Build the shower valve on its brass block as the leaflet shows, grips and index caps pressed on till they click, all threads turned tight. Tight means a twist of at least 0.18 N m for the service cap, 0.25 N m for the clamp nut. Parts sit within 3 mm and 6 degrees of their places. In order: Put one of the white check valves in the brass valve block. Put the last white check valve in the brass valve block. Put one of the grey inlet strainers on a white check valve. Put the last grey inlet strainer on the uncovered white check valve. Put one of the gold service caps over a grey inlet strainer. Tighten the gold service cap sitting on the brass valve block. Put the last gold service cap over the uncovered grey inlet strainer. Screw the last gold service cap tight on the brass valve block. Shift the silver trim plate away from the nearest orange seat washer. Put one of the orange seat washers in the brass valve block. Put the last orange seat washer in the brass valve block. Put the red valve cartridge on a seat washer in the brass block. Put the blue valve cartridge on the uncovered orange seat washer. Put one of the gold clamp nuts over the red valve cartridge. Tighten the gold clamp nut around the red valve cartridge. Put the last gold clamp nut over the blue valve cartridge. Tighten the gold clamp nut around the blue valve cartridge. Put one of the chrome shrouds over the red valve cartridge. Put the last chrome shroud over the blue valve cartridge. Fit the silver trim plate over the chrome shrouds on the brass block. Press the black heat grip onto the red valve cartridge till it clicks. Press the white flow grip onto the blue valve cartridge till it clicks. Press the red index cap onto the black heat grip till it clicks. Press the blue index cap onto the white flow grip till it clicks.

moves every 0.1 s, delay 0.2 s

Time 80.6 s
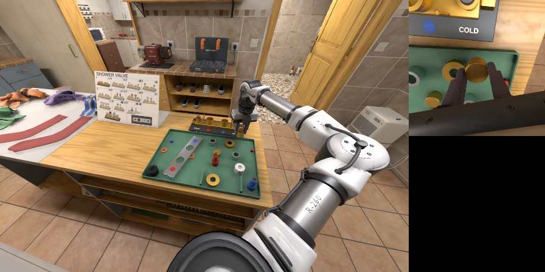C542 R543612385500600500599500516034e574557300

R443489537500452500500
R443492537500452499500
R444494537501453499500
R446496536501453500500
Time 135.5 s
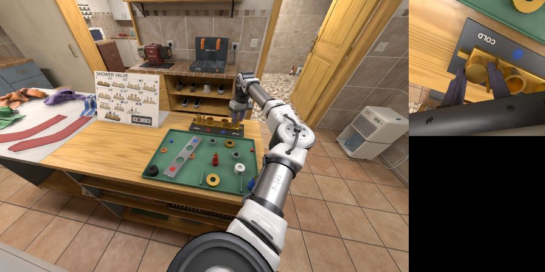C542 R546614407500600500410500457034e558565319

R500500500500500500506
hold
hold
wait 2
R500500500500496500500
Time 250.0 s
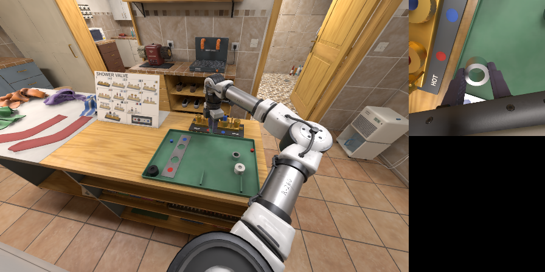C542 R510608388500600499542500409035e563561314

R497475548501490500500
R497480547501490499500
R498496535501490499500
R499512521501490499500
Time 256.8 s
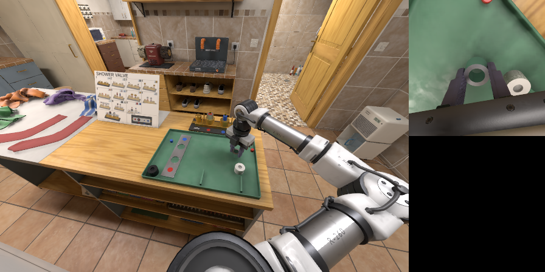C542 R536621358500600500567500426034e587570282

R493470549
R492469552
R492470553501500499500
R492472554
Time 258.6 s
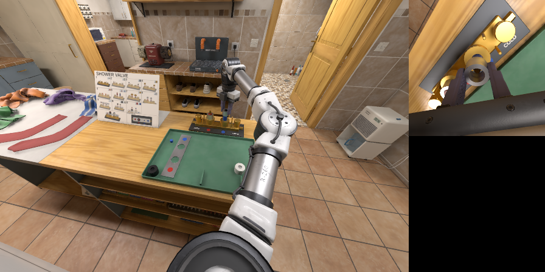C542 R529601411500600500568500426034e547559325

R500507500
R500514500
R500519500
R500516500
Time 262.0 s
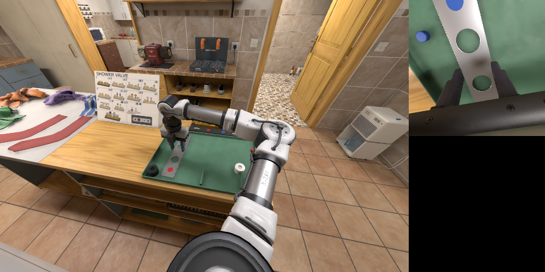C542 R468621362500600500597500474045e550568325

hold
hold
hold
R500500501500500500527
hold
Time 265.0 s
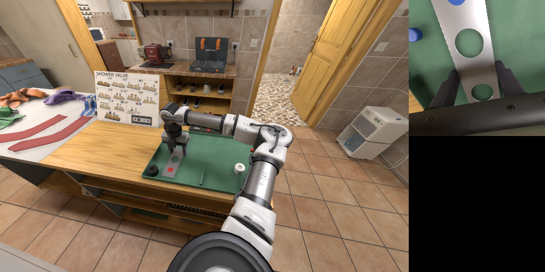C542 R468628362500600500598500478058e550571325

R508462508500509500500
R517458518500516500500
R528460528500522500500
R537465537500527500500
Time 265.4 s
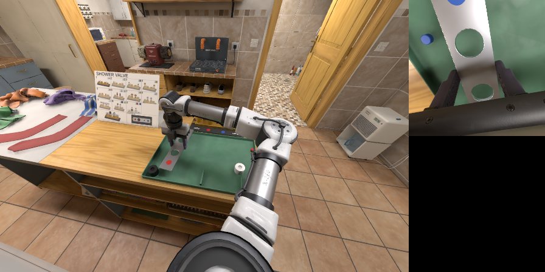C542 R470615365500600500595500470058e550566324

R541471542500531500500
R543477543501533500500
R544480544501534500500
R545482545501534500500e494494502
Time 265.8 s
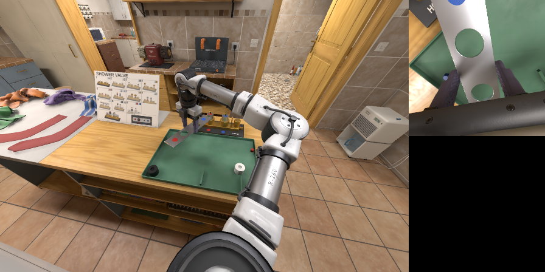C542 R485602380500600499575500434058e552558321

R545485546501534500500
R544489545501534499500
R543493544501535499500
R536503536501532499500
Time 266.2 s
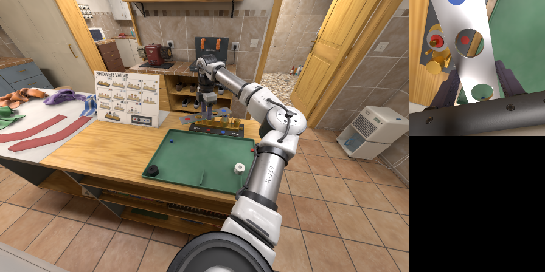C542 R504595399499600500534500406058e549555322

R525517525501527500500
R514524514501521500500
R506522506500516499500
R501515502500510499500
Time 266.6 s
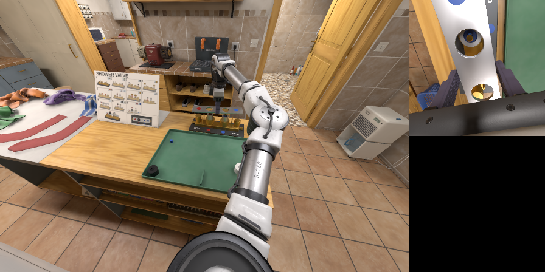C542 R518598412499600500490500400058e542556326

R499507500
R499502500
hold
hold
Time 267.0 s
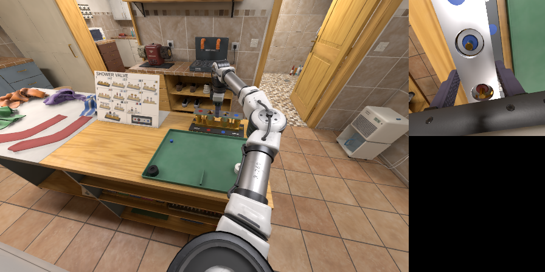C542 R518604413500600500478500402058e542559327

R500501500
R499502499
R500503499
R501503500
R500503500
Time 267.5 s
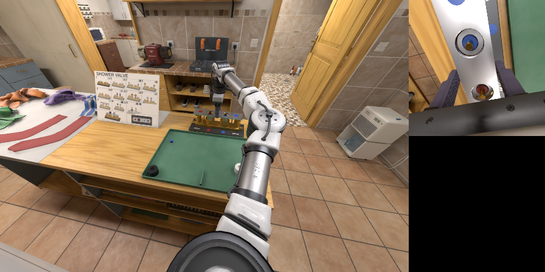C542 R518605413500600500478500402058e542559327

R499501501
R499500500
R499499499
hold
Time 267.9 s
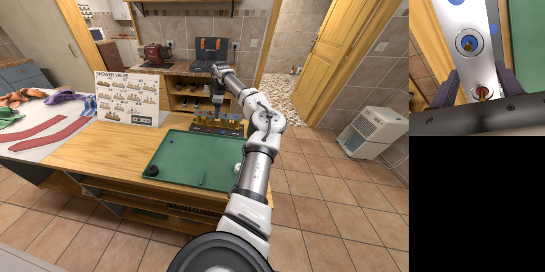C542 R518606413500600500478500402058e542560327

R501500499
R501502499
R500504500
R500504501
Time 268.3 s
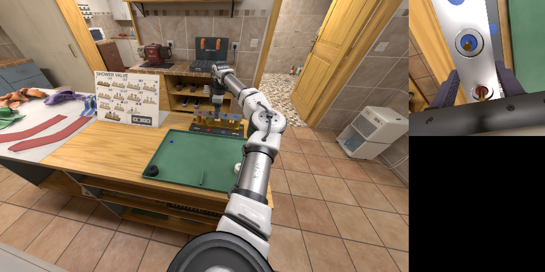C542 R518606413500600500478500402058e543560327

R500504500
R500504500
R500504500
R500503500
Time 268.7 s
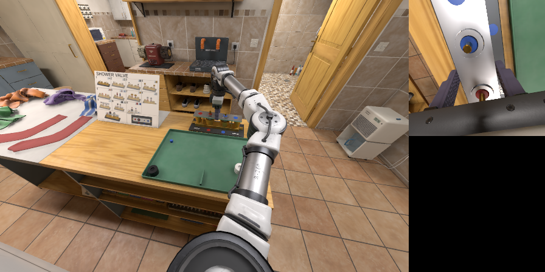C542 R518608413500600500478500402058e543561327

hold
hold
R500501500500500500510
R500501500500500500509
hold
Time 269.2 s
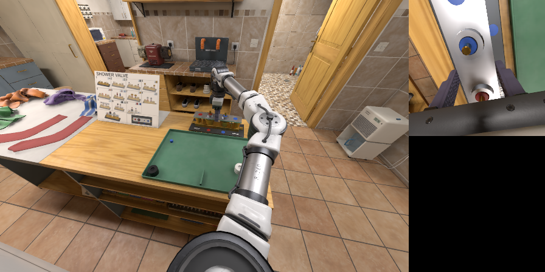C542 R518609413500600500478500402058e543561327

hold
hold
hold
hold
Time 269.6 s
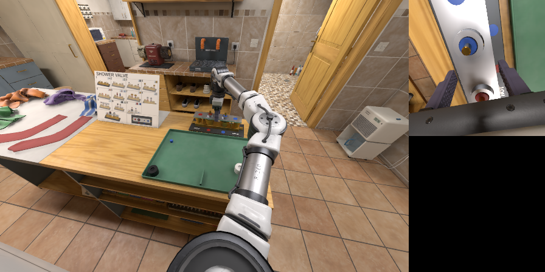C542 R518610413500600500478500402067e543562327

hold
R500489500500497500500
R498478498500493500500
R490472490500491500500
R481475479500490500500
R470483468500489500500
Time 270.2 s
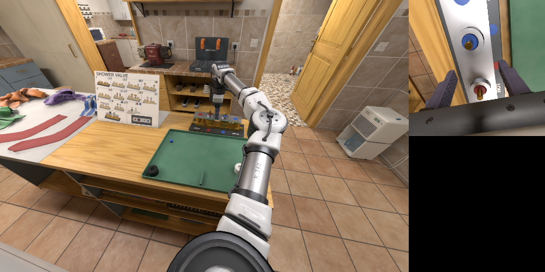C542 R517604412500600500485500401067e543559327

R461494458500489500500
R457503454499489501500
R456508454499489501500e513503493
R456511454499489501500
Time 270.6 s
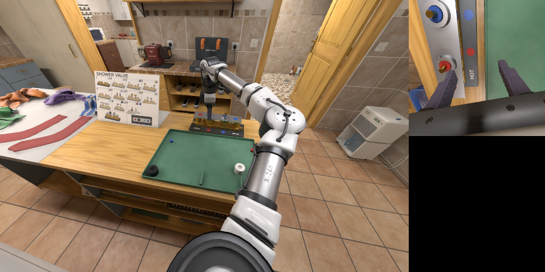C542 R504598398501600501501501400067e549554322

R457512454499489500500
R457512454499489500500
R456512454499489501500
R456513454499489501500
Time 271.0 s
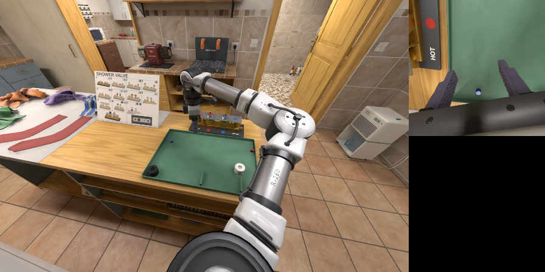C542 R486602379501600501517500401067e553555320

R456513454499489500500
R457513454499489500500e485505511
R457513454499489501500e483506512
R459513457500489501500e478504513
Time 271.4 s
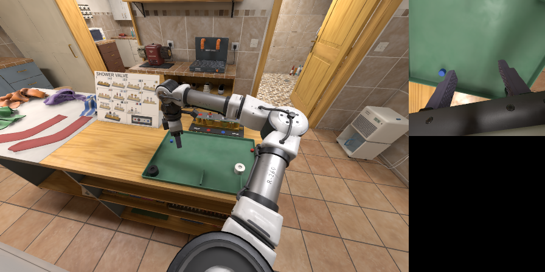C542 R468607360501600500532500405067e550555322

R463512460500489500500e477504513
R469511467499490500500e479503511
R476511474499490500500e482504509
R484510483500490500500
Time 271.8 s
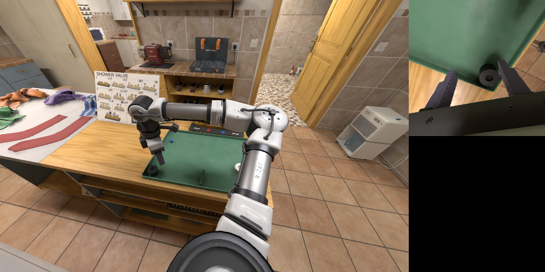C542 R451613342500600501547500412067e542557327

R490509489500492500500
R496505495499495501500
hold
R500500500500500500500
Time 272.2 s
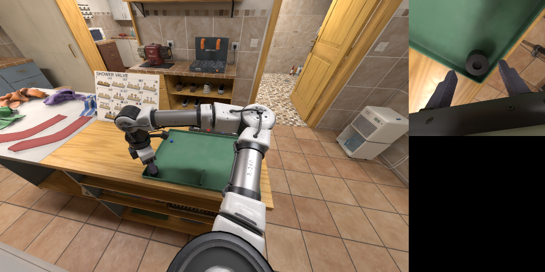C542 R445616335501600500558500418067e535558330

hold
hold
R500506500500500500480
R500513500
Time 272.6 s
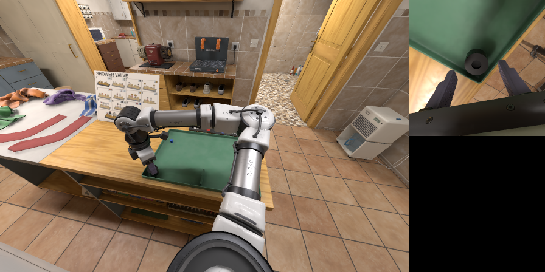C542 R445617335500600500558500419067e535559330

R500518500
R500517500
R500514500
R500510500
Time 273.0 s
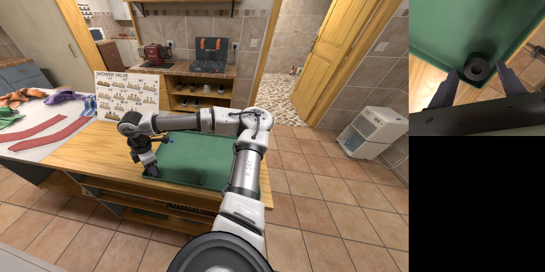C542 R445622335500600500558500419054e535561331

R500505500
hold
hold
R500500500500500500460
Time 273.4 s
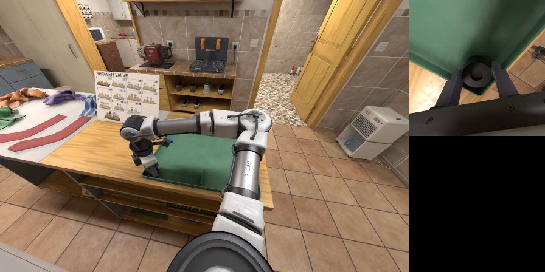C542 R445626335500600500558500419047e535562331

R500500500500500500460
R500500500500500500460
R500500500500500500460
R500500500500500500490
R500500500500500500490
R501499501500500500490
R504492505
R509484511500499500500
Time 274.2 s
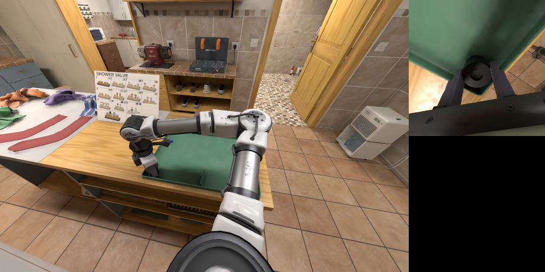C542 R445626335500600500558500419041e535563331

R516481521
R524481531500498500500
R532480541
R536479546500498500500e520499490
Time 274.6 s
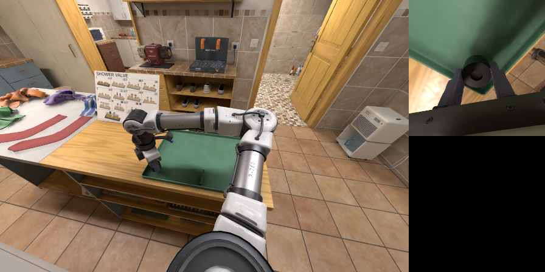C542 R449620340500600500559500419041e538560329

R538480549
R538481550501499500500
R539481550501498499500
R540481550
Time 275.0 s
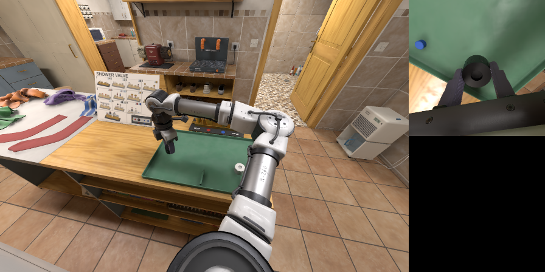C542 R463612358500600499561500421041e547560325

R539481550501498500500
R539481550
R538481550501499499500
R538482550501498499500
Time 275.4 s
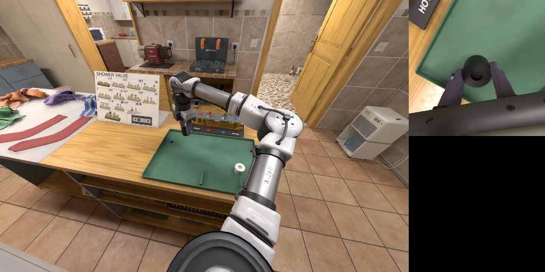C542 R480604379500600499563500423041e549558323

R537484549501498499500
R536487546501498499500
R531491540
R525496533501499499500
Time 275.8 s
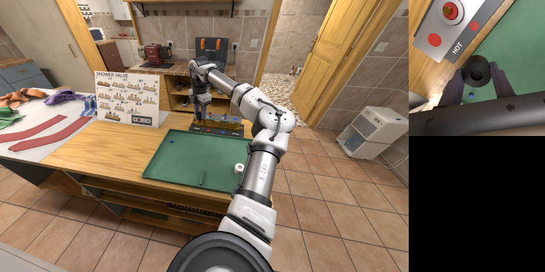C542 R496597400499600499565500424041e544556326

R516503523501498499500
R509508513
R503507506
R500503503
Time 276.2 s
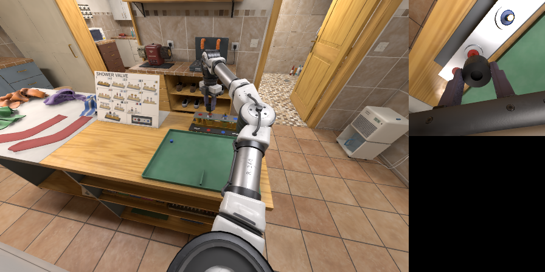C542 R507595414500600499567500426041e534556330

R499501501
hold
hold
hold
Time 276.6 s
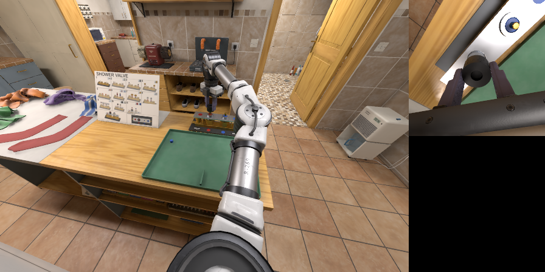C542 R508597416500600500568500426041e533557331

R500501500
R500503499
R500505499
R500506500
R499509500
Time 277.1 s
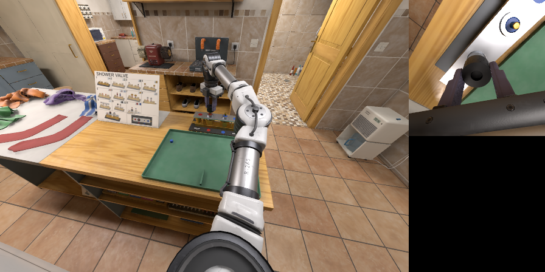C542 R508598415500600500567500426041e533557330

R499513500
R499516500
R499518500
R499521500
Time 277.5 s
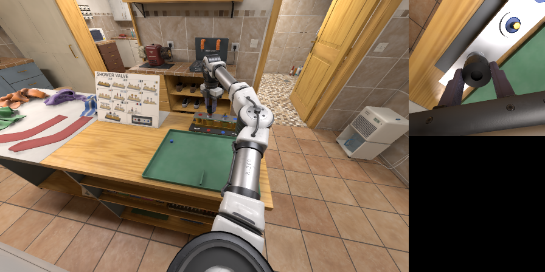C542 R508599416500600502567501426041e534558331

R499525500
R499527500
R499528501
R499528501
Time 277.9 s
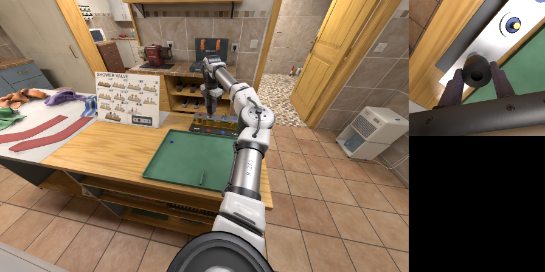C542 R508599416500600503567502426041e535558331

hold
R500503503500500500500
hold
hold
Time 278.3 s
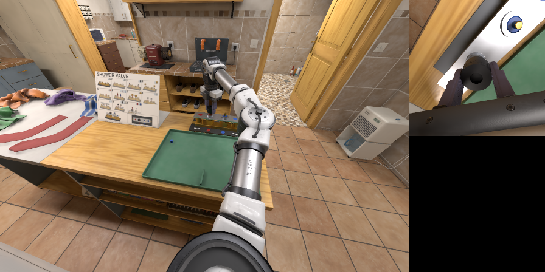C542 R508601416500600502567501426041e536559331

hold
hold
R500502499498500500500
R499502498497500500500
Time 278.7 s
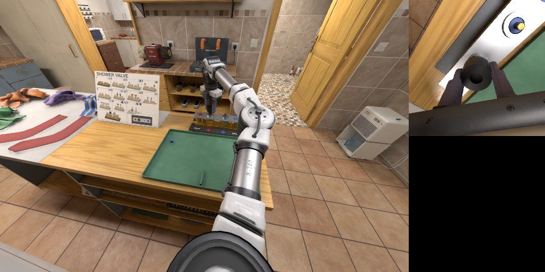C542 R508600416500600502567502426041e535559330

R499502498
hold
R500504500
R500506500
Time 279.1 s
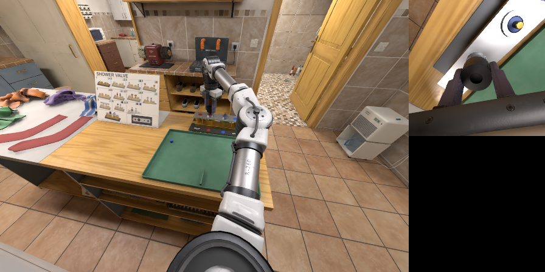C542 R508600415500600500567500426041e534559331

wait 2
R500504500
R500502500
hold
R500503500
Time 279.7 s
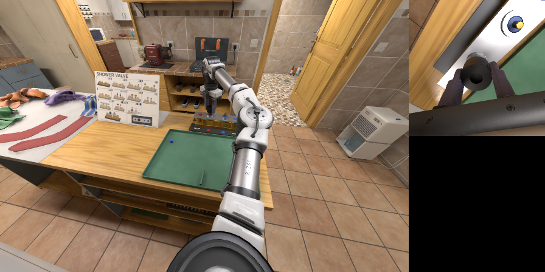C542 R508601415500600500567500426041e534559331

R500504500
R500506500
hold
hold
R500504500
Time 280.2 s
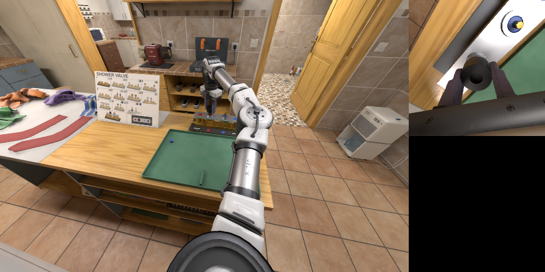C542 R508601416500600500567500426041e534559331

R499502500
hold
R499503499
R500504500
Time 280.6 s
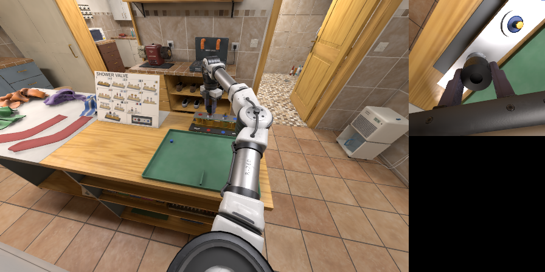C542 R508600415500600500567500426041e534558331

R500506500
hold
hold
R500504500
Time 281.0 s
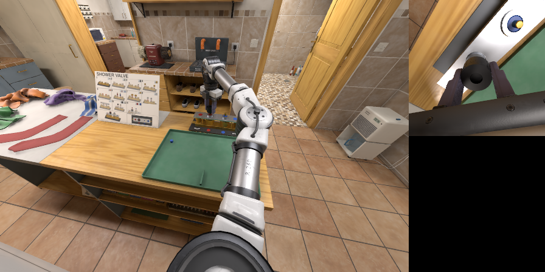C542 R508601415500600500567500426041e534559331

R501502500
hold
R501503501
R501504501
R501506501
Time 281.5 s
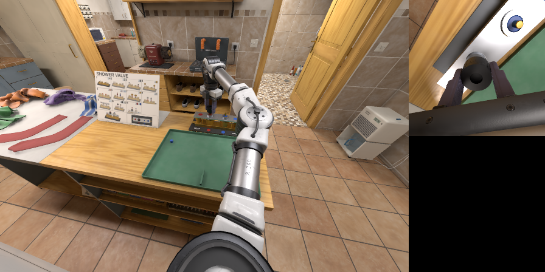C542 R508600415500600500567500426041e534558331

hold
hold
R501504500
R500502500
hold
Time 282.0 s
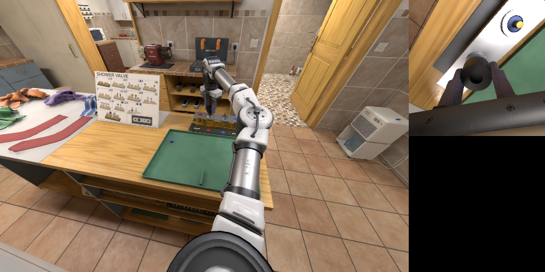C542 R508601415500600500567500426041e534559331

hold
R500504500
R500506500
hold
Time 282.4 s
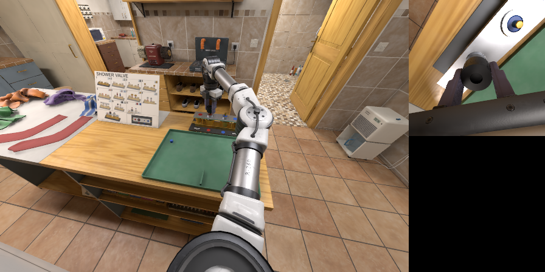C542 R508600415500600500567500426041e534558331

hold
R500504501
R499502501
hold
R499503501
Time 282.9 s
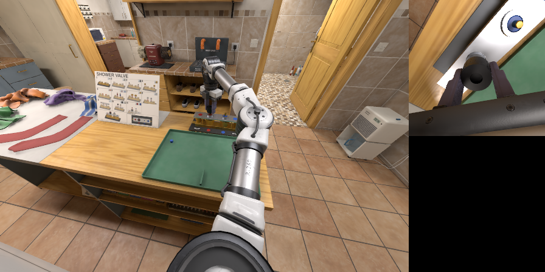C542 R508601415500600500567500426041e534559331

R500504501
R500506501
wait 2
R500504501
R501502501
hold
